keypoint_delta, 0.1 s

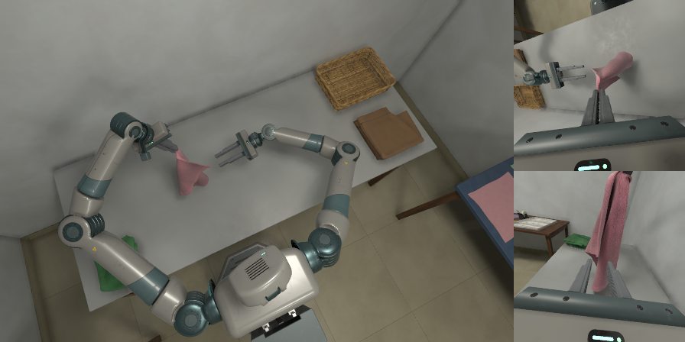R -133 1246 490, -87 29 -40, -42 0 91, 36. L -291 1044 457, 30 94 14, -85 34 -40, 3. Base. Camera 1519, 3 94 33, 100 -3 0

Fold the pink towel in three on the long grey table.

R487494481500496500500496500 L500500500503498501496501497 B500500500
